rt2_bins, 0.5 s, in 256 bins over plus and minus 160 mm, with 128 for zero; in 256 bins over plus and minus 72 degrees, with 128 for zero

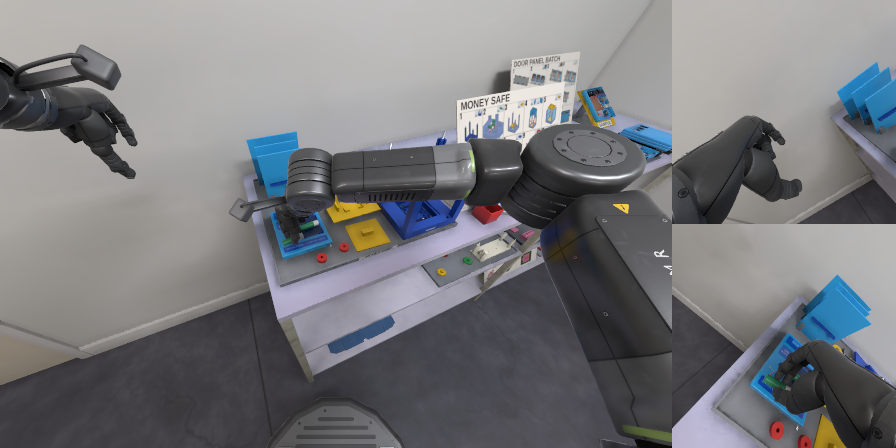R 490 100 75, -8 0 -100, 86 50 -7, 8, tips 15 34 124, 23 57 126, 6 57 125, -10 40 59, -21 40 53. L 500 348 273, 25 8 -97, -91 -32 -26, 39, tips 15 -10 125, 15 -84 126, 6 -44 74, -10 -40 66, -22 -39 60. Base. Head 0 38. Camera 157 2 470, 68 0 -73, 0 -100 0

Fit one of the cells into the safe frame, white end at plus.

0 128 128 150 128 128 128 255 128 128 128 128 128 128 128 128 128 128 129 127 128 129 127 128 128 128 128 128 128 153 128 128 128 128 128 128 128 128 128 128 128 128 128 128 128 128 128 128 128 128
